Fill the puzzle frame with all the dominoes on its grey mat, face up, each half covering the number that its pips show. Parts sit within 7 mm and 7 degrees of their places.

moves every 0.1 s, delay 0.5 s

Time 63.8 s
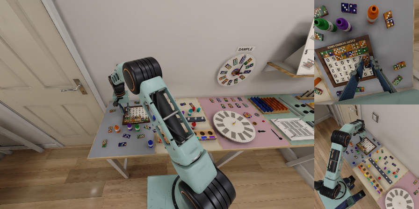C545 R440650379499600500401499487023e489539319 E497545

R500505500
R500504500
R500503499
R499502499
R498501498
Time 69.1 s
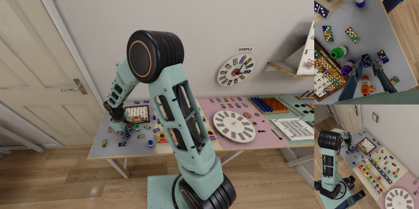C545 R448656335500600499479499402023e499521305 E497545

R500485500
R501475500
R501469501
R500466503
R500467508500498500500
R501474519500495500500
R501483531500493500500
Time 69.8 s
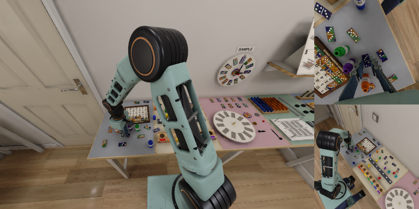C545 R449650335499600500479499402023e502518303 E497545

R501492544500491499500
R502498552500489500500
R502502554500488500500
R502504554500488500500
R501511546500490500500
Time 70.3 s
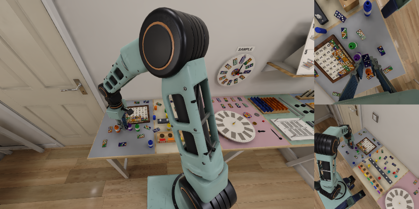C545 R449634343499600500485500401023e507514301 E497545

R502519537501492500500
R501526523501494500500
R499528511
R500524504
R500518500
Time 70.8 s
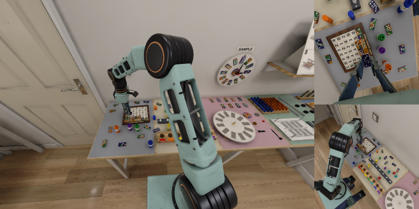C545 R449636371500600498507498400023e506527317 E497545

R500510499
R499505499
hold
hold
hold
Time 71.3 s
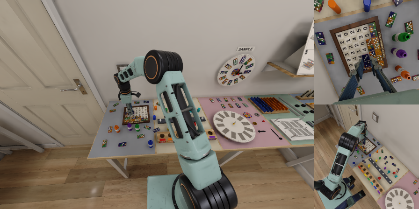C545 R450648378500600499512499401023e504535324 E497545

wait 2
R500502501500499500500
R499504501
R499505501
R500504500
R500503500
R500503500
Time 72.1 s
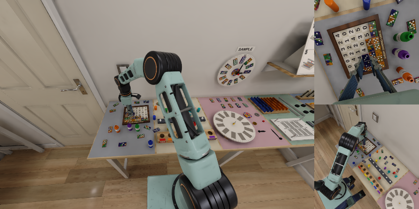C545 R449650378500600499512499401023e503536325 E497545

R499502499
R499501498
hold
R499500500500500500505
R500500500
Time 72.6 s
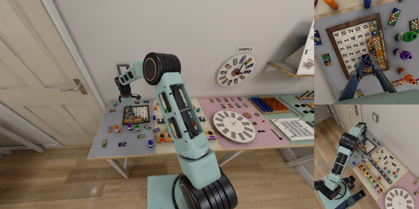C545 R449652378500600499513499401023e503538326 E497545

hold
hold
hold
hold
R500493500
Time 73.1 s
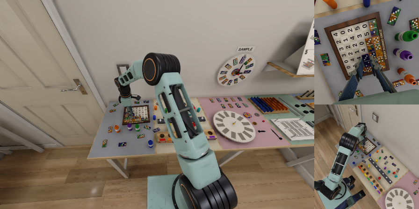C545 R449653378500600499513499401026e503538325 E497545

R498485498500502500503
R494476491500507500500
R489470481500514500500
R481469468500525500500
R473472455500534500500
R469482448500540500500
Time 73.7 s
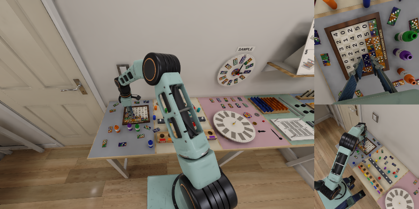C545 R449651377500600499512499401029e503536324 E497545

R467491445500543500500
R467497445499544499500
R466501444499544500500
R468510447500542500500
R471518451500539500500
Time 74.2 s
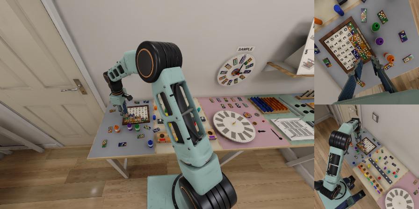C545 R439636361499600500469500405031e498524309 E497545

R478525463500529500500
R485527476499520500500
R493523489499510500500
R497518496500504501500
R500510499
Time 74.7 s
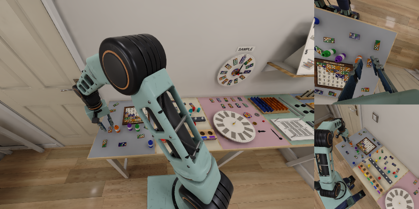C545 R422637331500600501410500457031e485521293 E497545

R500505500
hold
hold
hold
hold
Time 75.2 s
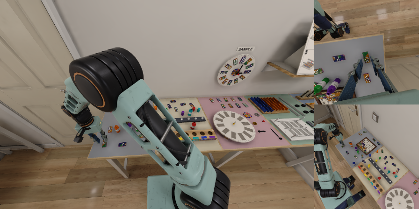C545 R416649322500600501402500482031e479525291 E497545

hold
R501505500500499500500
R502510499
R501513499
R500511500
R500509500
R500505500
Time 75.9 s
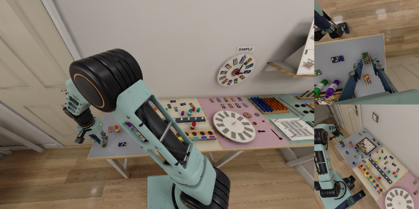C545 R416650322499600501402499481031e478526292 E497545

hold
hold
R500500500500500500490
hold
hold
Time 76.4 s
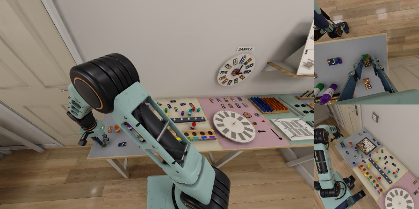C545 R416656322499600500402499481031e476528293 E497545

hold
R500500500500500500497
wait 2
R500493500
R501485501
R503475503500498500500
R507468506500495500500
R516465515500488500500
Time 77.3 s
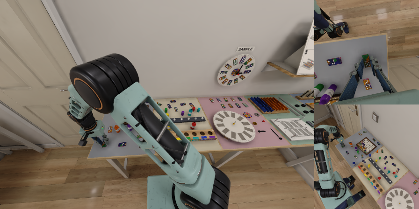C545 R416656322499600501402499481023e476528293 E497545

R528466525500480500500
R538472535499472499500
R545480541499467499500
R548491544500465500500
R548498543500464500500
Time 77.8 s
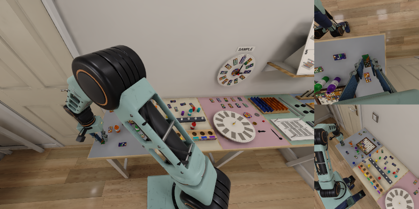C545 R419644324499600501403499475023e484521292 E497545

R548501543500464499500
R549505544500464499500
R548513543500465500500
R546521542500466500500
R540527537500470500500
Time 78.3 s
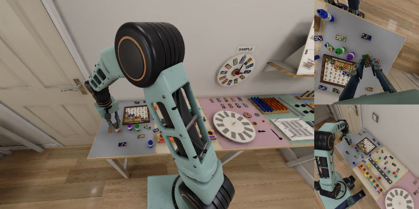C545 R441633345499600500432499427023e502516300 E497545

R532530529501476500500
R520526519501484500500
R509517509501492500500
R503510503
R501505500
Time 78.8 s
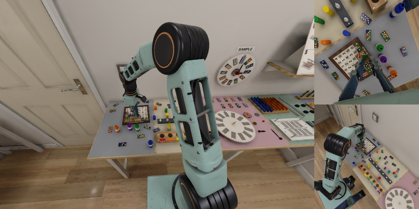C545 R467640368499600499491499400023e514522314 E497545

R500501500500500499500
R500500500
hold
hold
hold
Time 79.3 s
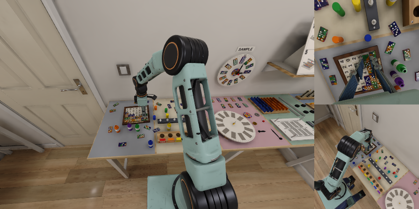C545 R475650375499600499512499401023e517526320 E497545

R500502500500499500500
R500503500
R500504500500499500500
R500504500
R500504500
R500503500
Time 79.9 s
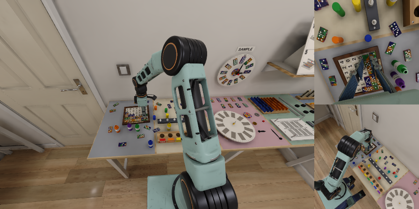C545 R475650375500600499512499401023e517527321 E497545

R499502499
R499501498
hold
R500499500500500500505
hold
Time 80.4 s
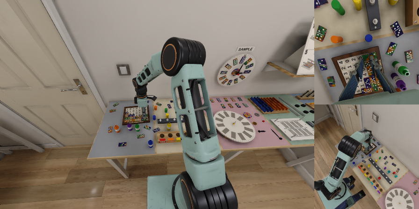C545 R475652375500600499514499401023e516528322 E497545

hold
hold
hold
hold
hold
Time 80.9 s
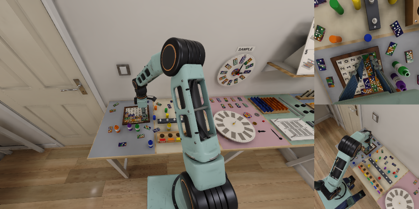C545 R474653375500600499514499401023e516528321 E497545

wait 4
R498494500500501500526
R495487500500503500500
R488478501500507501500
R481471502500512501500
R474469502500517500500
R470471502500520500500
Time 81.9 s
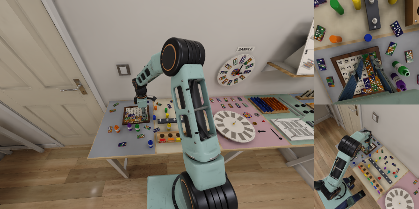C545 R474653375500600499514499401028e516528321 E497545

R472475503500517500500
R477478503500514500500
R487485501500509500500
R493490500500505500500
R497494501
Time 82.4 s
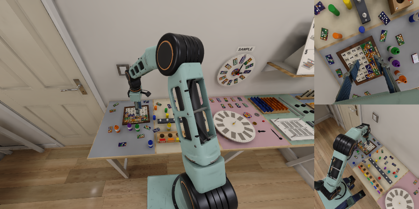C545 R463637376499600499488499401054e511524316 E497545

hold
hold
hold
hold
B501502500
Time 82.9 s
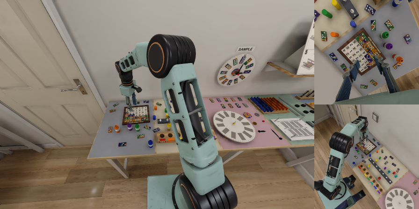C545 R456629377499600500473499404054e507524315 E497545

B504507500
B508515500
B511522500
R499501500500500500500 B514528500
B516530500
B517531500
R500500500 B516529500
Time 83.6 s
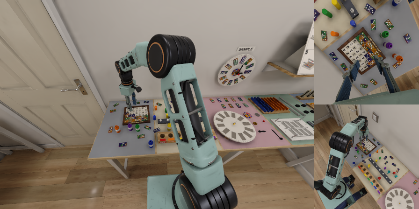C545 R456629377499600500473499404054e506524315 E497545

B514526500
B511522500
B507514500
B503506500
hold
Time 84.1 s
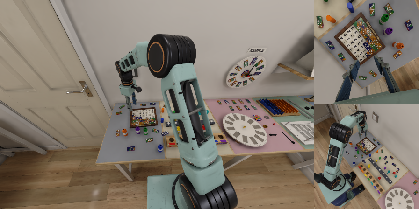C545 R456630376499600500473499404054e506524315 E497545

hold
hold
hold
hold
R498503502500501500500
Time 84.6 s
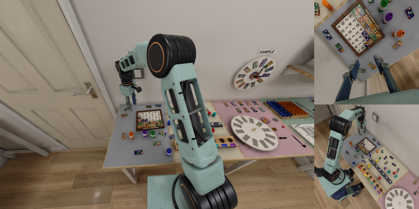C545 R456629376499600499473499404054e508524314 E497545

R495507505500503500500
R488511513500507500500
R481515521500512500500
R473520528500517500500
R469523532501520501500
R471527530501518501500
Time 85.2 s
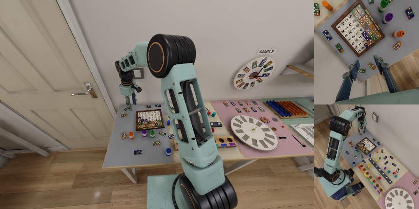C545 R455630377499600500472499404054e507525316 E497545

R477529525501515501500
R485524516501510501500
R493516508
R498508503501501500500
R499505501
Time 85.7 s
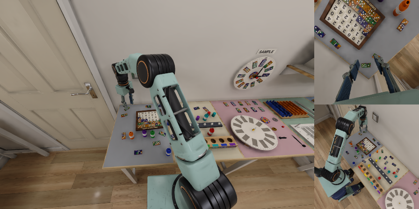C545 R442640390499600500447499416054e494545326 E497545

hold
hold
hold
hold
hold
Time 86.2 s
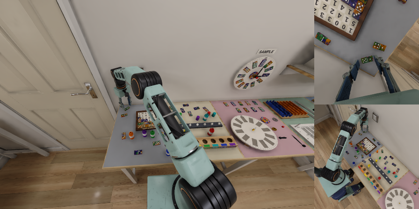C545 R437650396499600500437499423054e490555330 E497545

R499505500
R498510500
R499512500
R500511500
R500508500
R500505500
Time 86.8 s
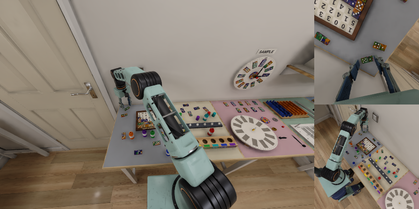C545 R437650396498600501437499423054e490555330 E497545

hold
hold
hold
R500500500500500500491
hold
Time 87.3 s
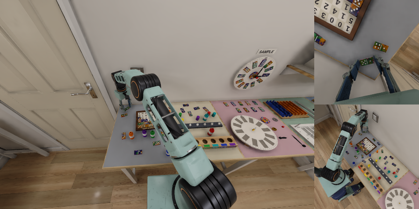C545 R436655396499600500437499423054e489557331 E497545

hold
hold
R500500500500500500497
hold
hold
R500493500
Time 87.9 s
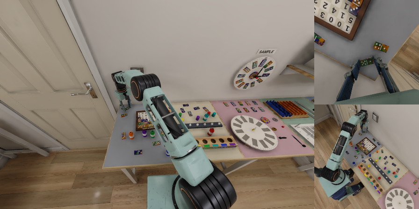C545 R436656396498600501437499423047e489558331 E497545

R500485500500502500500
R502476498500507501500
R506472496500514500500
R511471494500525500500
R514476492500534500500
R517484490500540499500
R517493489499542499500
R517499490499543500500
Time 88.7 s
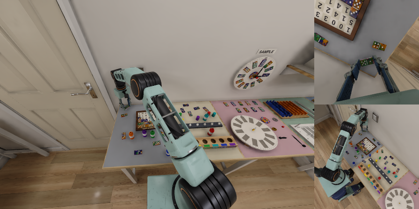C545 R436650396498600501433499426047e490554329 E497545

R518500490500544500500
R517500490500543500500
R517500490500543499500
R518500490500543499500
R517500489500543499500
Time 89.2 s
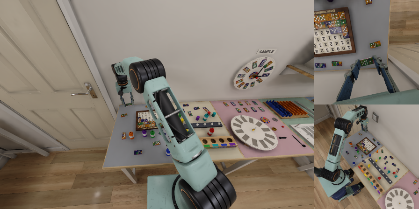C545 R445639391499600502401499489047e492539321 E497545

R517504489500543500500
R517509490500542500500
R515515492499537499500
R512520494500530499500
R507520495500519499500
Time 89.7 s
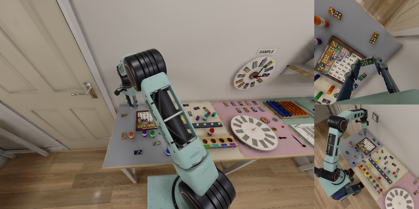C545 R455639385501600502425499566047e491531313 E497545

R504515497500509500500
R502510499500504501500
R500505500
hold
hold
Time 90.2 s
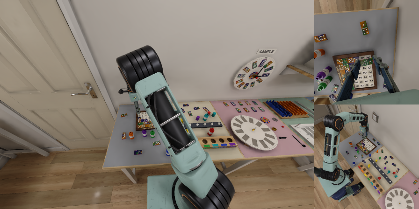C545 R463647381502600501482499598047e488531311 E497545

hold
hold
hold
R499502500
R499503500
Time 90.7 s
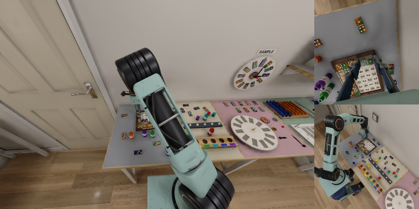C545 R464650381501600501488499599047e488532312 E497545

R499504500
R499503500500499500500
R500503500
R500503500
R500502499
R499501498
hold
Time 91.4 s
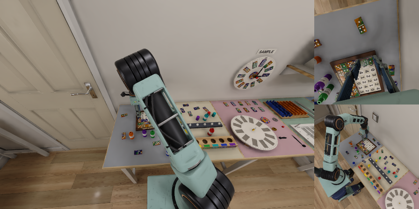C545 R463652381501600501487499599047e488533312 E497545

R499500500500500500505
hold
R500500500
hold
hold
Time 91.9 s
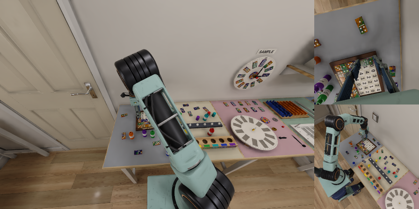C545 R463652380501600501487499599047e487533312 E497545

hold
R504493500500500500479
R509485501
R522475504
R536469506500499500500
R550467508500498500500
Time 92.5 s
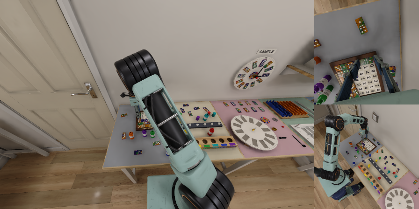C545 R463652380501600501487499599052e487533312 E497545

R559469510500498500500
R563478510499498500500
R564487510499497500500
R564494510
R562498510500498500500
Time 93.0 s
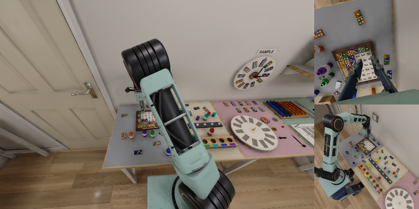C545 R478639383501600502485499599031e497525309 E497545

R564500510500498500500
R564500510500497500500
R563500510
R564501510500498499500
R563502510500498500500
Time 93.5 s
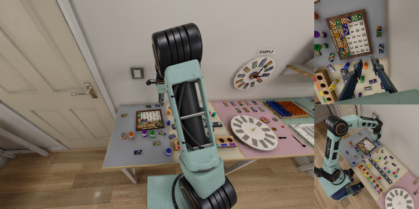C545 R509632388501600501482499598031e510520310 E497545

R563505510500498500500
R562513510500498500500
R561522509500498500500
R554529508500498500500
R542529507501498500500
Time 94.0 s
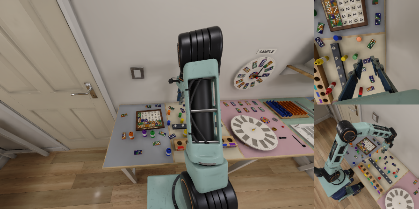C545 R548632394500600501477499597031e527523319 E497545

R525524504
R512518502
R504510501
R501505500
hold
